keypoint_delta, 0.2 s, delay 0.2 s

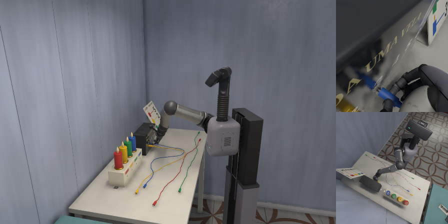R -122 840 1761, -51 83 -24, 12 34 93, 1, tips 15 29 89, 15 48 91, 5 37 53, -9 36 47. Base. Camera 881, 0 31 95, 100 1 0

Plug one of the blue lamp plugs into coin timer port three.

R488496493500505517503502507t504521488i505480485m500500500r500500499 B500500500
